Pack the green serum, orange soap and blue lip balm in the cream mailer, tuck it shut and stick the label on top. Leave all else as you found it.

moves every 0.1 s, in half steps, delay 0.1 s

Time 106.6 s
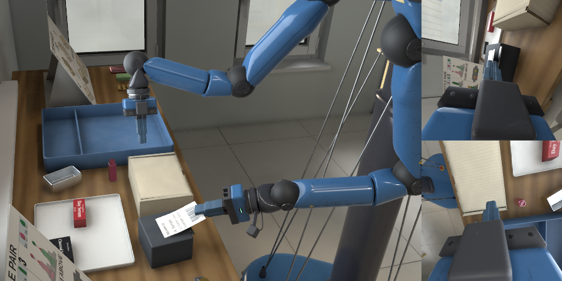C531 R461697570511593464404500471000e533656602 L504703503405532503532594514000e639669505

L501492502
hold
hold
R502498499 L490490525501502497500
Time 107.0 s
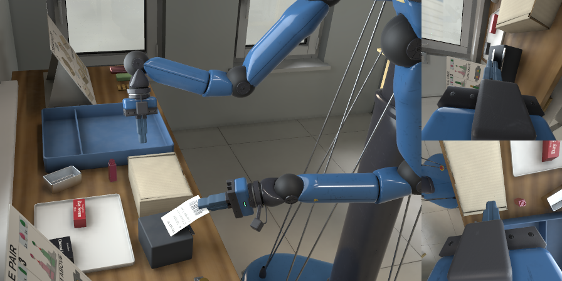C531 R461697570511593464404500471000e533656602 L505701504405532503532594514000e639669505

R504498498 L479480553501504493500
R503500496500502500500 L466474577504506489500
R502500495 L456474597505508488500
R501500493 L454478610505508488500
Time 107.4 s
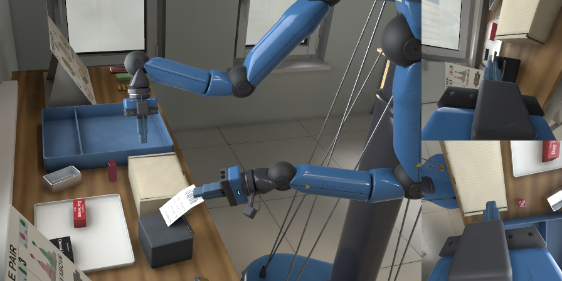C531 R461696570511593464404500471000e533656602 L500698514407536507537592514000e634670501

R502502490 L454488614505508487500
R501502488501502502500 L454498614504508489500
R499502489 L455506613505508491500
R499504485500500500500 L459512607505508491500
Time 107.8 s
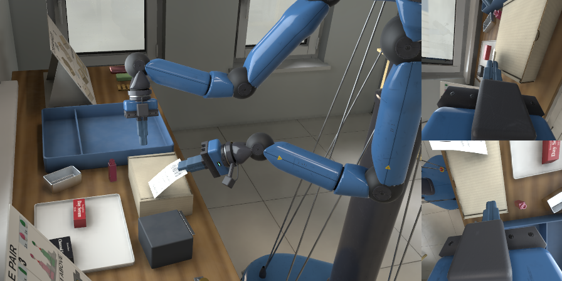C531 R462697567510593464404500472000e534657600 L488695542411544514546588515000e611674503

R501506479 L464516595503506492500
R506514468 L481526561502504495500
R510522457 L498534523
R511524454 L509536505
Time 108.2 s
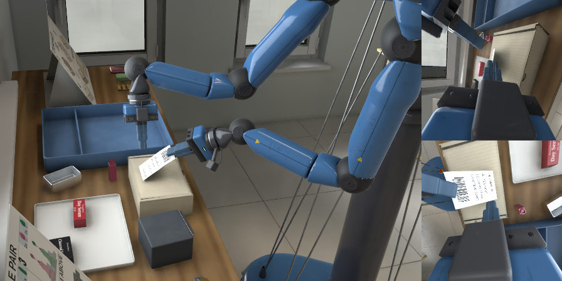C531 R462700562510593464404500472000e534657598 L481700559414548517550585515000e601673509

R511524459 L509532500
R508526467 L507528501
R506528475 L504524500
R505528484 L503518501499500498500
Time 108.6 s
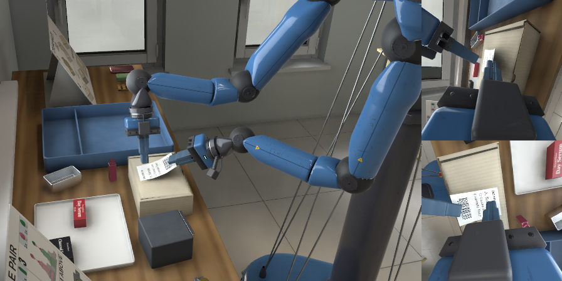C531 R465706553510593464404500472000e536657595 L483706560414548518550585515000e602673508

R504528489 L503512501
R502528495
R501524497 L500502500
R500514500
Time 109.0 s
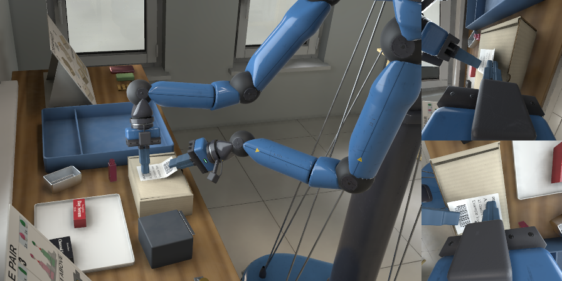C531 R465711551510593464404500472000e536657594 L483709560414548517551585515000e602673508

hold
hold
L502504499499500498511
L506502499
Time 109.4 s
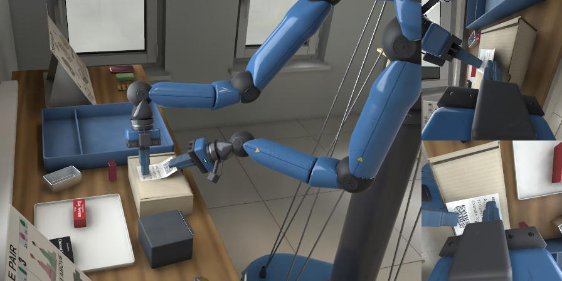C531 R465712551510593464404500472000e536657594 L483709560414548517551585515000e602673508

L524494499
L544484494
L552474474502500499500
R503510501 L554470451502500499511
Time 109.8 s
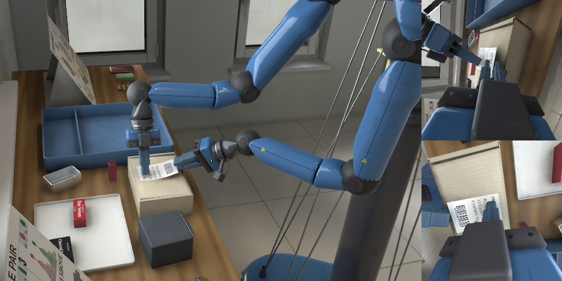C531 R465712551510593464404499472000e536657594 L489707559414549517551585514011e606674506

R507496501 L550468433502500495500
R515480504 L544466421502500490517
R531480509 L543466414503500487500
R546494513 L541468415503500487514
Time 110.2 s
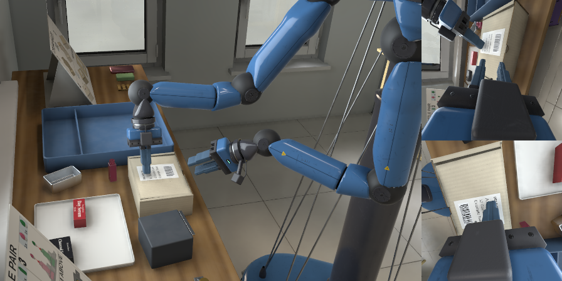C531 R467709552510593464404500472000e540660595 L501699543417553518556581516039e624672497

R538514510 L535470425504500489500
R518524505 L526476440503500492500
R504520503 L513488467
R500506500
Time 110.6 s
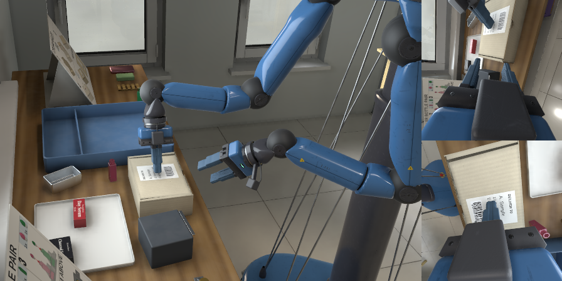C531 R474712553510593464404499472000e544663597 L509693529421558520561577518050e631671498

R506492504 L497502499499500498500
R518478505
R534482510
R546500513
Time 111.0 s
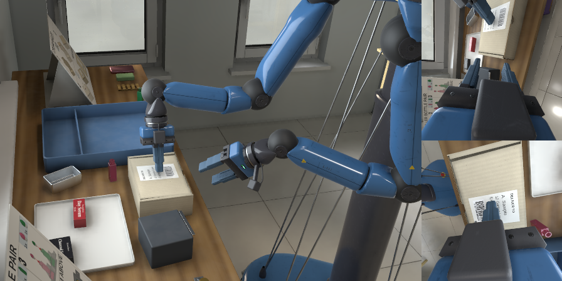C531 R477709554510593464404500472000e548665598 L509693528422559520562576517050e632671498

R536516509
R517524503
R504518500 L497500499
R500508500
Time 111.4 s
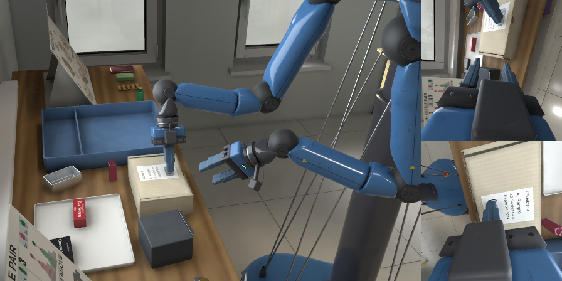C531 R483712556510593464404499472000e553667599 L509693528422559520562576517050e632671498

hold
hold
R501482502
R500458504500502500510
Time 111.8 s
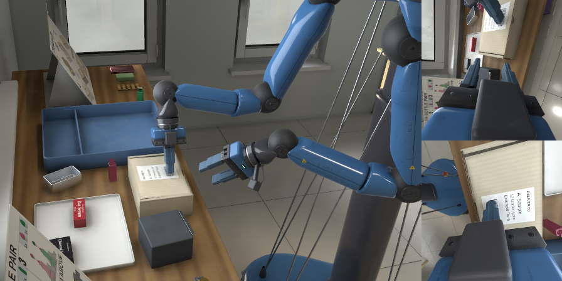C531 R483711556510593464404500472000e553667599 L509693528422559520562576517050e632671498

R499440521496510500509
R498438541491518500525
R496454564487528500500
R494470583484536499540
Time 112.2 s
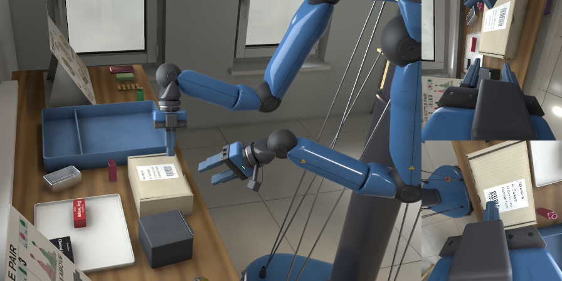C531 R482699565504590457401498486008e555668603 L509693528422559520562576517050e632671498

R493480590483540497533
R492482588484540499538
R493486572487532500500
R497490553488524499500
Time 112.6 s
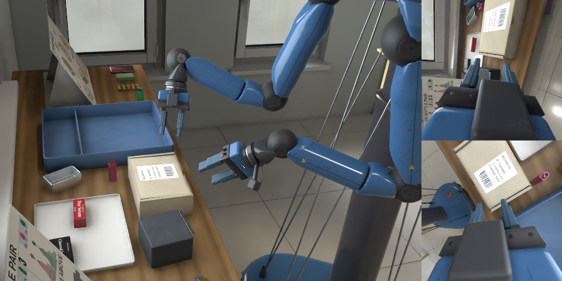C531 R481695582493585448401499512048e560670609 L509693528422559520562576517050e632671498

R498494528
R499500507498504501500
hold
R500500500
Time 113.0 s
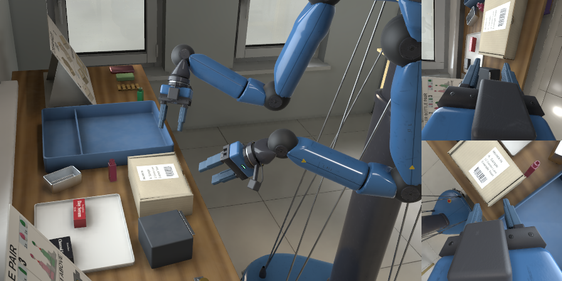C531 R480694587488583445402500521050e562671611 L509693528422559520562576517050e632671498

hold
hold
hold
hold
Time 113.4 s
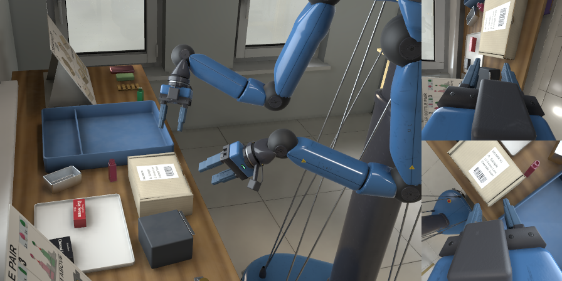C531 R480694587488583445402500521050e563671611 L509693528422559520562576517050e632671498

hold
hold
hold
hold
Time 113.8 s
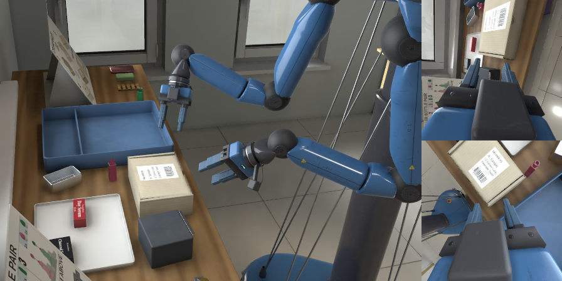C531 R480694587488583445402500521050e563671611 L509693528422559520562576517050e632671498

done
